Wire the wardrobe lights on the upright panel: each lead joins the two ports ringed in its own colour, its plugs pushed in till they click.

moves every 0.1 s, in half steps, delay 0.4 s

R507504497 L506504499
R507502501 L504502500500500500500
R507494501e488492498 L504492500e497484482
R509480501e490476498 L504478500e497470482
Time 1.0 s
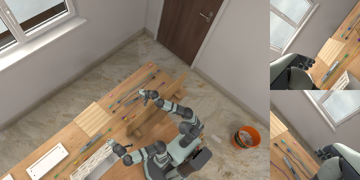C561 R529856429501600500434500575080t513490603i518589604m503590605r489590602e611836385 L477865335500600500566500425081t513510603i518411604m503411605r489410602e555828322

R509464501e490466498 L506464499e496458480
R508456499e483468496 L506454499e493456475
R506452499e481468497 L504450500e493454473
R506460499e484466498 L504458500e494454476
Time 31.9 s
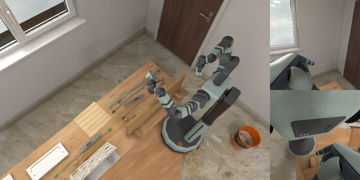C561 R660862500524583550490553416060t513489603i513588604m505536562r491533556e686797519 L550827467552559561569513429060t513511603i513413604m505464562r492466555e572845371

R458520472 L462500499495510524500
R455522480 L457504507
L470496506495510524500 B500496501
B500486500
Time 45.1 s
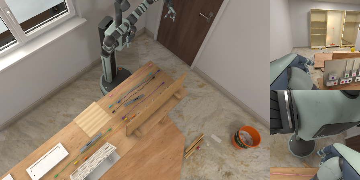C561 R499862570487583445490554584060t513489603i513588604m505536562r491533556e462801529 L600827625462559429418514555060t513511603i513413604m505464562r492466555e557841711

hold
hold
hold
hold
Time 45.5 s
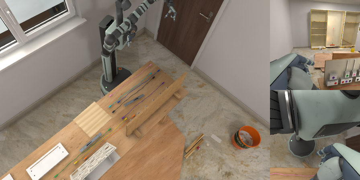C561 R500862570487583445490554584060t513489603i513588604m505536562r491533556e462801528 L600827626462559429418514555060t513511603i513413604m505464562r492466555e557840711

hold
R497500497502500499500
R499498498506502499500
R505494502513504501500
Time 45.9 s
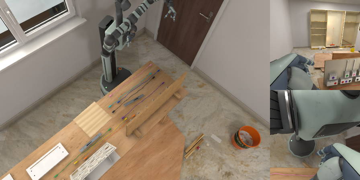C561 R500862571487583445490554584060t513489603i513588604m505536562r491533556e462801529 L600827626462559429418514555060t513511603i513413604m505464562r492466555e557841711

R512490503520506502500
R519486503528508503500
R524484501537512504500
R531480496544516505500
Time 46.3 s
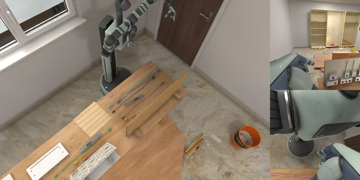C561 R501861571487585449491550586060t513489603i513588604m505536562r491533556e463802527 L600827626462559429418514555060t513511603i513413604m505464562r492466555e557841711

R539476483549520507500
R546476471553524508500
R551480456556528509500
R556484439559534510500
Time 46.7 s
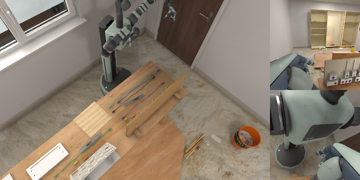C561 R506859572480594473498527596060t513489603i513588604m505536562r491533556e464810517 L600827626462559429418514555060t513511603i513413604m505464562r492466555e557841711

R558494416561540511500
R555510394559546512500
R550528372556550515500
R538548355553556517500
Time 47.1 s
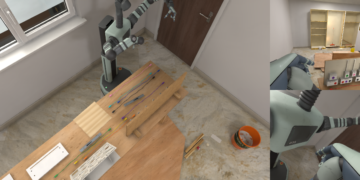C561 R519854563473593523521482596060t513489603i513588604m505536562r491533556e464825504 L600827626462559429418514555060t513511603i513413604m505464562r492466555e557841711

R520570343549560518500
R494592335545562520500
R469608331538564523500
R440618334531564526500
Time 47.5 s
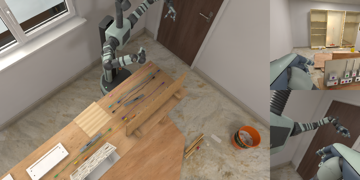C561 R528859540479575562553455572060t513489603i513588604m505536562r491533556e456846495 L600827626462559429418514555060t513511603i513413604m505464562r492466555e557841711

R411622344525564528500
R387620357519562529500
R366612375513560531500
R351598392509556531500
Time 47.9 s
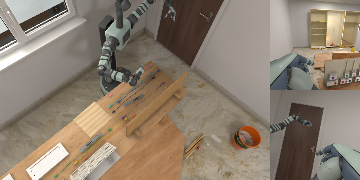C561 R524880506504552585584452526060t513489603i513588604m505536562r491533556e439861495 L600827626462559429418514555060t513511603i513413604m505464562r492466555e557841711

R346580409504550531500e437494531
R347562428500544530500
R346546440498540531500
R356528453497534529500
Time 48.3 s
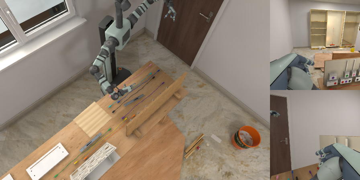C561 R497904478531546583594471481060t513489603i513588604m505536562r491533556e423866501 L600827626462559429418514555060t513511603i513413604m505464562r492466555e557841711

R383516470497526523500
R404508480495520519500
R429502487496514515500
R453498492498510510500
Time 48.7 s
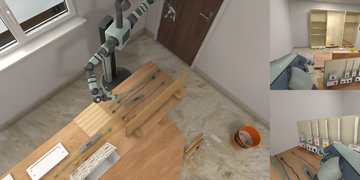C561 R467914465543554572588491454060t513489603i513588604m505536562r491533556e412862507 L600827626462559429418514555060t513511603i513413604m505464562r492466555e557841711

R475498498500506504500
R492498501499502503500
hold
hold
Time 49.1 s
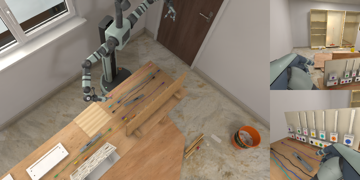C561 R451915461545561565583499444060t513489603i513588604m505536562r491533556e409858510 L600827626462559429418514555060t513511603i513413604m505464562r492466555e557840711

hold
hold
hold
R498498505
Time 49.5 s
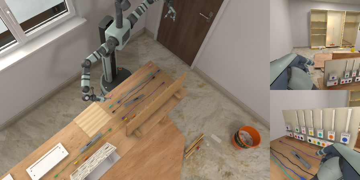C561 R450915461544562565582500443060t513489603i513588604m505536562r491533556e408858511 L600827626462559429418514555060t513511603i513413604m505464562r492466555e557840711

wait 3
L497518477503510501500t500497501i500503501
L497540451504518505500t500494501i500507501
L499574442507524506500t500491501i500510501
L499602448507526506500t500489501i500511500
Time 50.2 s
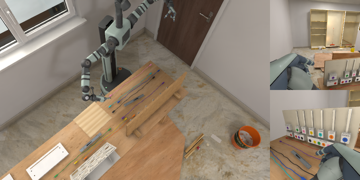C561 R450915461544562565583500443060t513489603i513588604m505536562r491533556e408858511 L600827626462559429418514555060t513511603i513413604m505464562r492466555e557840711

L498618460506526504500t500489500
L496624471504522505500t500489500i500506499
L497624477504520505500t500489500i500507500
L498624479503516503500t500489500i500509500
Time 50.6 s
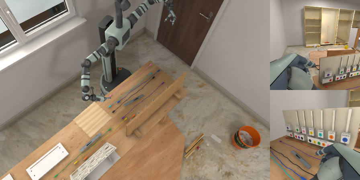C561 R450915461544562565582500443060t513489603i513588604m505536562r491533556e408858511 L600838616452561437425509566048t513503605i513422607m505464562r492466555e562842707

L498624479503514503500t500490500i500511500
L498626481502512504500t500491500i500505500
L498624486502512504500t500499500i500505500e524536479
L499626487501510502500t500498500i500504500
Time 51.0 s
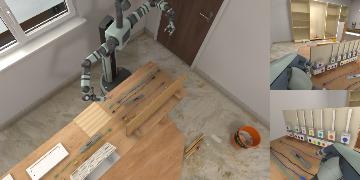C561 R450915461544562565583500444060t513489603i513588604m505536562r491533556e408858511 L599864610441562448437504577031t513491605i513431606m505464562r492466555e566848705

L500620489501508502500t500496499i500507499
L498612490501506502500t501480495i502520494m500500498r500500498
L497588493t500498500i500501500m501500500r500501500
L498562496500502500500m500500501r500500501
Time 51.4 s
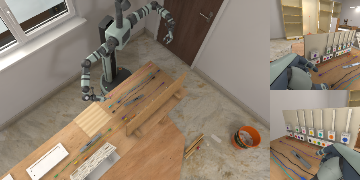C561 R450915461544562565583500444060t513489603i513588604m505536562r491533556e408858511 L599891606435561455444501583019t513483605i513438606m505464562r492466555e570855700

L500532500i499490503r500500501
hold
hold
hold
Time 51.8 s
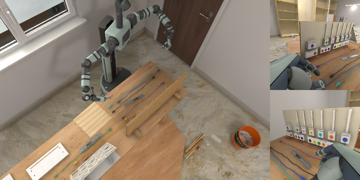C561 R450915461544562565583500444060t513489603i513588604m505536562r491533556e408858511 L598912604433561458447500585004t513473603i513449604m505464561r492466555e574860695

hold
hold
L502496506
L503494507
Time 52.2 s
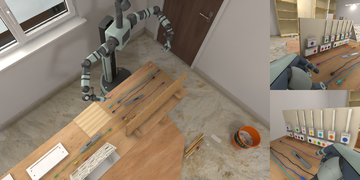C561 R450915461544562565582500443060t513489603i513588604m505536562r491533556e408858511 L598915603433561458447500585014t513480605i513442606m505464563r492466555e574861695

hold
hold
hold
B501504500
B505514500
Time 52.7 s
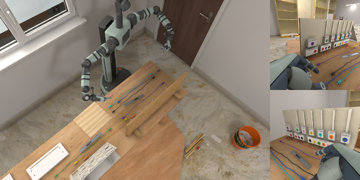C561 R450915461544562565583500443060t513489603i513588604m505536562r491533556e408858511 L599914604433561458447500585014t513480605i513442606m505464563r492466555e574860695

B510528501
B514541502
B518551503
L506502508 B520557503
B520558502
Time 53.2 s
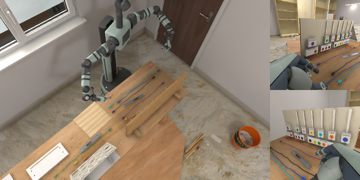C561 R451916463545561565583500444060t513489603i513588604m505536562r491533556e412857515 L601914606433562458447500585014t513480605i513442606m505464563r492466555e578861699

B519556502
B518550502
B514540502
B510528501
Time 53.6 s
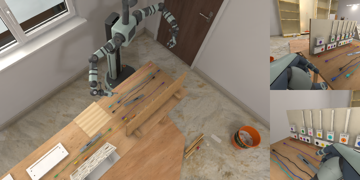C561 R472914479544562565583500444060t513489603i513588604m505536562r491533556e431857530 L620915623433561457446500584014t513480605i513442606m505464563r492466555e596861715

B505514500
R491502495
hold
hold
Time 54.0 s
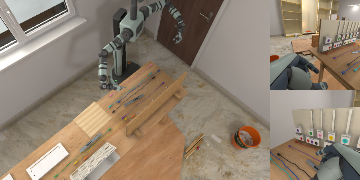C561 R488914493543562565583500445060t513489603i513588604m505536562r491533556e446858542 L636915638433561457446500584014t513480605i513442606m505464563r492466555e610860728

hold
hold
hold
hold
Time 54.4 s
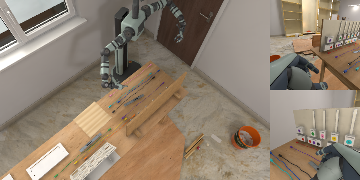C561 R489915493544562565583500445060t513489603i513588604m505536562r491533556e447858543 L636914638434562457446500584014t513480605i513442606m505464563r492466555e610860729

hold
hold
hold
R528498510498502501500t500502501i500498501
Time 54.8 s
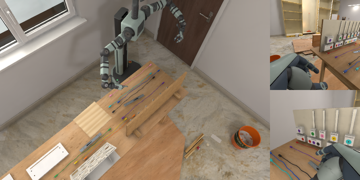C561 R489915494544562565583500445060t513489603i513588604m505536562r491533556e447858543 L637914639434561457446500584014t513480605i513442606m505464563r492466555e610860729

R559496516498506501500t500506501i500494501
R587496521496508500500t500509501i500491501
R606498524496510500500t500511501i500489500
R616500527494512501500t500510501i500490500
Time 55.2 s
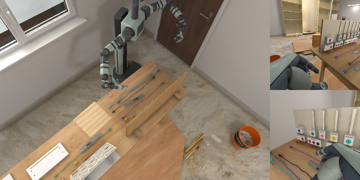C561 R489915493544562565583500444060t513489603i513588604m505536562r491533556e446857543 L636914638434562457446500584014t513480605i513442606m505464563r492466555e610860729

R618502526494514501500i500489500
R616502527494514501500t500505498i500489500
R616504527494514501500t500507499i500489500
R616508527494516501500t500509500i500490500
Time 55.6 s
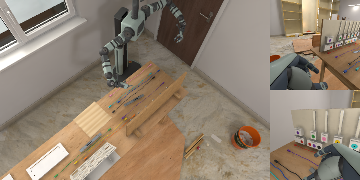C561 R509915497547564561580499440044t513499606i513576605m505536562r491533556e444857545 L637914638434561457446500584014t513480605i513442606m505464563r492466555e610860729

R615512525494516501500t500510500i500495500
R615516525494514501500t500510500i500496500
R613520525494514501500t500501499i500496499
R613524525494516501500t500507499i501489498m500500499r500501498
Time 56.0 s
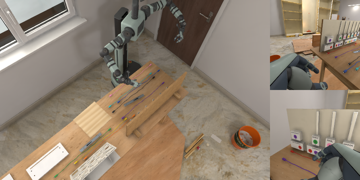C561 R534916502552567553573497432030t513507605i513564606m505536562r491533556e447860542 L637914638434561457446500584014t513480605i513442606m505464563r492466555e610860729

R613530525494516501500t500501500i499500500m500501500r500501500
R609536525492516501500t499504500
R606542524492516501500t500506499i500498499r500500501
R602552524494516501500t500502500i500502500m500500501
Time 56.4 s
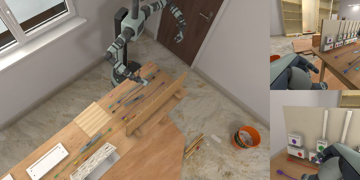C561 R558921507557569545566494425019t513516604i513558605m505536562r491533556e458865535 L637914638434561457446500584014t513480605i513442606m505464563r492466555e610860729

R597562524494516501500
R589574519494516501500e602554493
R577582517494514501500e597562504
R559584516494512501500
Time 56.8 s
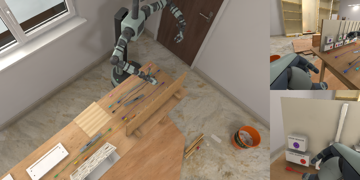C561 R582929511561571535557491419012t513521604i513555605m505537562r491534555e477871528 L637914638434561457446500584014t513480605i513442606m505464563r492466555e610860729

R540574511494510501500
R523558508496508500500
R512540503
R503520501
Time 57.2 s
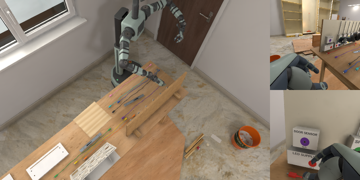C561 R600945515563573526549488414014t513520604i513558605m505537563r491534555e496882528 L637914638434561457446500584014t513480605i513442606m505464563r492466555e610860729

hold
hold
R498498501
hold
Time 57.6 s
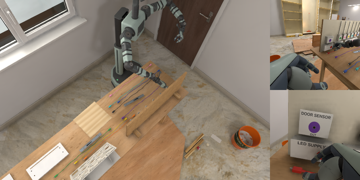C561 R605957516564574521545486412014t513520604i513558605m505537563r491534555e503888530 L637914638434561457446500584014t513480605i513442606m505464563r492466555e610860729

hold
hold
R497498499
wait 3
R517508499500494500500
R535518496500488500500t500505499i500495499m500500499r500500499
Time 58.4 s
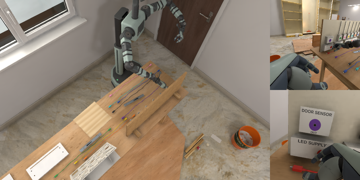C561 R605957516564574521545486412014t513520604i513558605m505537563r491534555e503888530 L637914638434561457446500584014t513480605i513442606m505464563r492466555e610860729

R543530499500484500500t500501500i500499500r500499500
R537534499500482500500t500503500i500498500
R523532503500484500500t501508498i501493498m500500498r500500499
R511524504500488500500t500501500i500499500m500500501r500501500
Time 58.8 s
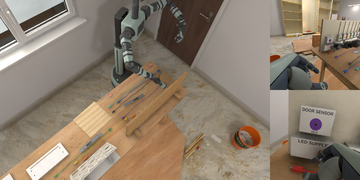C561 R608959515563574524549486414014t513521604i513557605m505537563r491534555e507889531 L637914638434561457446500584014t513480605i513442606m505464563r492466555e610860729

R503516503t500502501i500498501m500500501
R501510502499496498500t499500501r500500501
R501506502t500502501i500497501
R499502503500500500500t499504500i500494500
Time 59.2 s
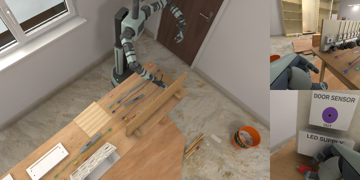C561 R614966515560574531558487420005t513527603i514552604m505537561r491534555e515894535 L637914638434561457446500584014t513480605i513442606m505464563r492466555e610860729

R498502501t499504500i500494500
Rt499504500i500495500
R498500501t499505499i501494498
R495488504t500511496i502488495m500500497r500500498
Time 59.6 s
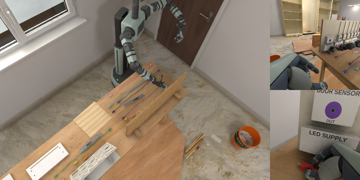C561 R615967516560573532559486421004t514527604i513552606m505537562r491534556e516895536 L637914639434561457446500584014t513480605i513442606m505464563r492466555e610860729

R491476508504506500500t501517493i504482492
R481460512513520499500t501515494i502486494r500500497e465480480
R473450514523532499500t501509497i500492497m500500497e456480478
R471454513528540499500t503506498i495493497r500500498
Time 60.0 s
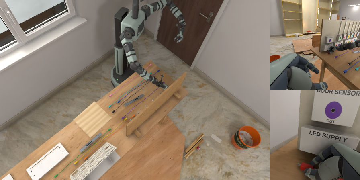C561 R614967516560574532559486421002t513528605i513549606m505537562r491534555e516894536 L637914638434561457446500584014t513480605i513442606m505464563r492466555e610860729

R474466511530542498500t505507498i500493497m500500497r500500498
R478476509532544499500i500493498m500500497r500500498
R479484507532544499500r500500498
R479488502532544499500
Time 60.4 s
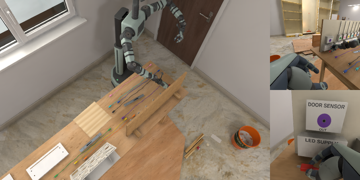C561 R610958518566569529542498409002t512529604i514549605m505537558r491534552e507890532 L637914638434561457446500584014t513480605i513442606m505464563r492466555e610860729

R479492502532544499500t500508498m500501498r500501498
R481494502530544500500
R483498501530544500500e509514507
R487500499532546499500
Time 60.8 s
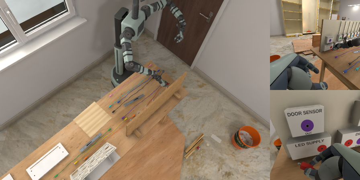C561 R606954519575563521511520403002t515528604i513549606m505537555r491534550e504888530 L637914638434561457446500584014t513480605i513442606m505464563r492466555e610860729

R488502497532546499500r500501499
R491504493532544499500i501492497
R491506493532544499500
R493506490530544500500
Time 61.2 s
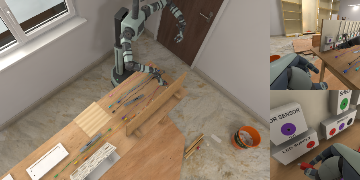C561 R603954519580559509480541411002t514528604i513549606m505538554r491535549e505890531 L637914638434561457446500584014t513480605i513442606m505464563r492466555e610860729

R498506486530546500500i501493498
R507506482530546500500
R512506477530542498500
R513504479519526498500
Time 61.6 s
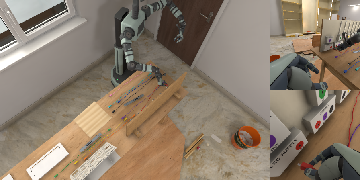C561 R602955517582558496455559433002t514528604i513549605m505538554r491536548e511893533 L637914638434561457446500584014t513480605i513442606m505464563r492466555e610860729

R512502482508512499500
R506500489
hold
hold
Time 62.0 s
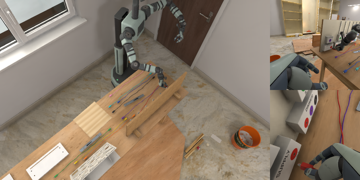C561 R604956512579559485441570460002t514529604i513549606m505538554r491536548e520893537 L637914638434561457446500584014t513480605i513442606m505464563r492466555e610860729

hold
R491498499500502500500
R485498496500504500500
R483498492500504500500
R485498491500504500500
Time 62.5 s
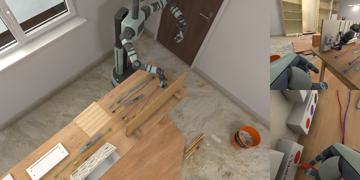C561 R605957510579559484440570462002t514529604i513549606m505538554r491536548e521893537 L637914638434561457446500584014t513480605i513442606m505464563r492466555e610860729

Re502506504
R495498498
hold
hold
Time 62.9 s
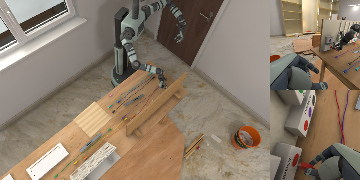C561 R603956509579559482439570463002t514529604i513549606m505538554r491536548e520893537 L637914638434561457446500584014t513480605i513442606m505464563r492466555e610860729

R499498498501500502500
R501498497
R503498497
R503498497
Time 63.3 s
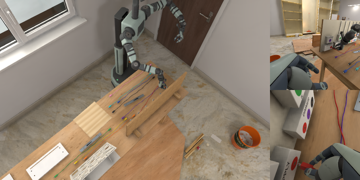C561 R602956508579559481439570464002t514529604i513549606m505538554r491536548e519893537 L637914638434561457446500584014t513480605i513442606m505464563r492466555e610860729

R502498495
R503498497
R501498497
hold
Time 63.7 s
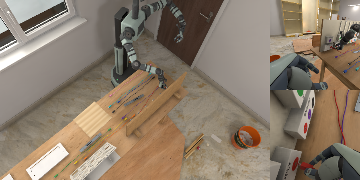C561 R603956508578560482438570464002t514529604i513549606m505538554r491536548e521893537 L637914638434561457446500584014t513480605i513442606m505464563r492466555e610860729

hold
R499498498t501509497i501491497
R501498497i502490497m500500499r500500499
R503498497t502510497
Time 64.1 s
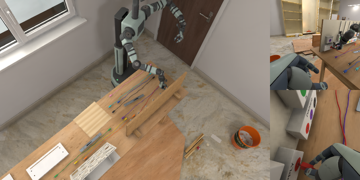C561 R604956507578560482438570464002t513529604i513549606m505538554r491536548e521893537 L637914638434561457446500584014t513480605i513442606m505464563r492466555e610860729

R504498494t502512496i502487495
R508498492500500500500t502514495i502485494
R508498492t503516494i503483493
Rt504518493i503482492
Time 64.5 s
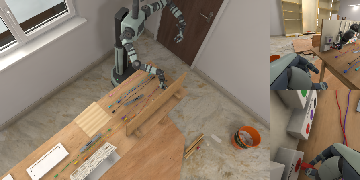C561 R604956507578560482438570464002t513529604i513549606m505538553r491536547e522892537 L637914639434561457446500584014t513480605i513442606m505464563r492466555e610860729

R504500494t505520492i504479491
Rt505520491i502478489
Rt503520491i498478489
R504498500t505520492
